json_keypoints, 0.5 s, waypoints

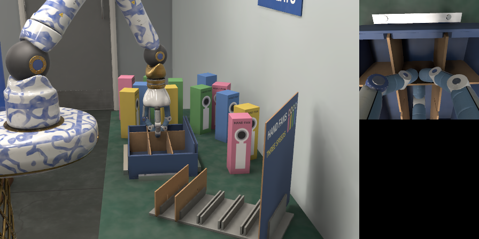R 419 156 69, 1 -4 -100, 82 -57 3, 6, tips 0 -11 146, 9 4 146, -11 7 147. Base. Camera 244 -1251 569, 17 94 -31, 98 -17 0
{"arm": {"points": [418.3, 161.1, 188.6, 408.2, 164.0, 68.3, 429.9, 149.0, 69.0], "thumb": [0.0, -10.7, 145.9], "index": [8.8, 3.7, 145.7], "middle": [-11.5, 6.8, 146.9]}, "base": [0.0, 0.0, 0.000]}

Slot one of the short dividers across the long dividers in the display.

{"arm": {"points": [417.8, 160.1, 190.7, 405.0, 166.1, 70.3, 432.5, 147.1, 71.1], "thumb": [0.0, -13.0, 146.0], "index": [14.7, 8.4, 146.8], "middle": [-12.5, 7.8, 146.9]}, "base": [-0.1, 0.0, 0.000]}
